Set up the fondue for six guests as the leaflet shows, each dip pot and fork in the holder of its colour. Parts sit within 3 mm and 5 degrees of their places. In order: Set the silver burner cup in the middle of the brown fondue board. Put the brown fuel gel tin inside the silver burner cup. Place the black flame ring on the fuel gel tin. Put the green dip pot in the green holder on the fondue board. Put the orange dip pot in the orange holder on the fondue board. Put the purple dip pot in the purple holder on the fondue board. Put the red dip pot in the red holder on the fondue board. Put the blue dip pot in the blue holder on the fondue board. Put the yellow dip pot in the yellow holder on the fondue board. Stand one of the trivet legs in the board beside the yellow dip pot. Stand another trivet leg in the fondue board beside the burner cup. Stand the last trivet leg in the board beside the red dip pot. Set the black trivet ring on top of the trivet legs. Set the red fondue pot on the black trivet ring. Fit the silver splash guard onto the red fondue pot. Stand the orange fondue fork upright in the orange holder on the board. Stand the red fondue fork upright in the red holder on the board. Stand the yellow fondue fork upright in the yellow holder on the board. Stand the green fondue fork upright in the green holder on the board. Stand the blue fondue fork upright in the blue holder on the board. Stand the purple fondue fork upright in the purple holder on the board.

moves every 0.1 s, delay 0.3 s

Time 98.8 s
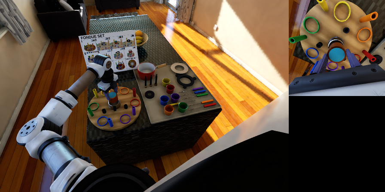C549 R452650378500600500551500586057e418599295

hold
R501502500
R501503500
R501505500
R500506500
R500509499
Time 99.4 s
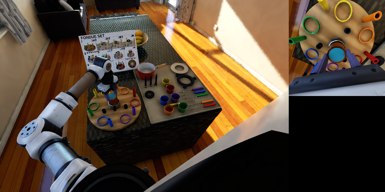C549 R451652378500600500551500586057e417600294

R500511499
R500512500
R500512500
R500512500
R500511500
